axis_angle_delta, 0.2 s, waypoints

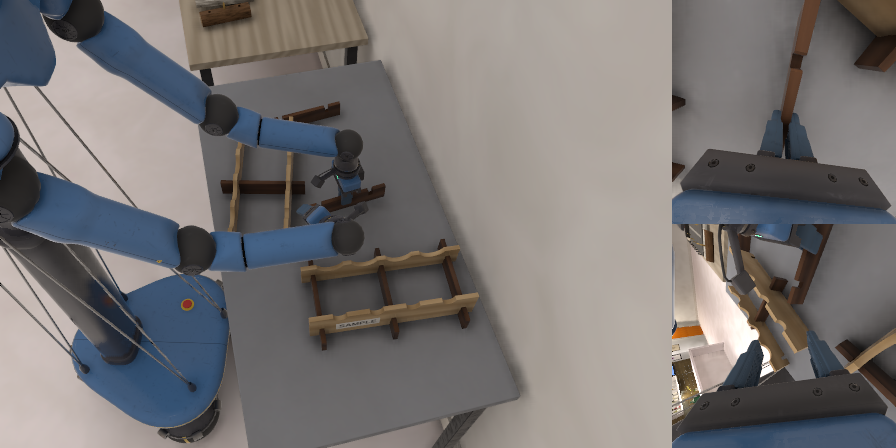R 556 33 182, -37 63 -68, 63 -37 -68, 62. L 638 187 66, 0 0 -100, -37 93 0, 11. Base. Camera 610 -754 1383, 0 54 -84, 100 2 2

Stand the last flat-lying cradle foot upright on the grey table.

right position: 0.0 0.0 -0.1; rotation: -0.12 -0.66 0.74 0.3
left position: 0.1 -0.1 -0.7; rotation: -0.75 -0.32 0.58 0.1; gripper: 0.0
base: 0.0 0.0 0.0
